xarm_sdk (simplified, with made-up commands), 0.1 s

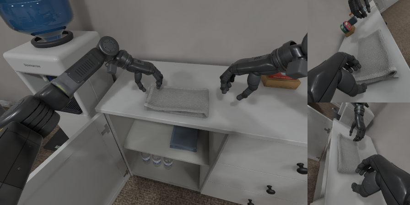R 601 -106 481, 5 8 -100, 49 87 9, 30, tips 15 24 124, 21 69 126, 4 69 125, -13 70 121, -28 72 109. L 666 184 413, 6 -18 -98, -33 92 -19, 45, tips 15 -17 124, 21 -76 125, 4 -77 125, -12 -77 121, -28 -79 109. Camera 197 24 788, 69 23 -68, 26 -96 -6
right.set_servo_cartesian([600.6, -105.7, 480.9, 174.6, 0.0, 150.4])
right.set_gripper_position(266)
right.move_thumb(15.2, 24.3, 124.1)
right.move_index(21.1, 69.3, 125.5)
right.move_middle(4.2, 69.4, 125.3)
right.move_ring(-12.6, 70.1, 121.4)
right.move_little(-27.6, 72.2, 109.0)
left.set_servo_cartesian([665.5, 184.4, 412.6, -168.8, -0.2, -160.1])
left.set_gripper_position(397)
left.move_thumb(14.9, -16.7, 124.0)
left.move_index(21.1, -76.4, 125.0)
left.move_middle(4.2, -76.8, 125.2)
left.move_ring(-12.4, -77.0, 121.3)
left.move_little(-27.8, -79.2, 109.2)

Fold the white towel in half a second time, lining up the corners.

right.set_servo_cartesian([600.6, -105.5, 480.8, 174.5, 0.0, 150.4])
right.move_thumb(15.3, 24.0, 124.1)
right.move_index(21.1, 68.6, 125.3)
right.move_middle(4.2, 69.5, 125.2)
right.move_ring(-12.6, 70.1, 121.5)
right.move_little(-27.7, 72.0, 108.9)
left.set_servo_cartesian([666.1, 184.5, 410.4, -168.8, -0.2, -160.1])
left.set_gripper_position(396)
left.move_thumb(14.5, -16.5, 124.0)
left.move_index(21.0, -76.5, 125.0)
left.move_middle(4.3, -76.9, 125.1)
left.move_ring(-12.3, -77.1, 121.3)
left.move_little(-27.7, -79.0, 109.1)
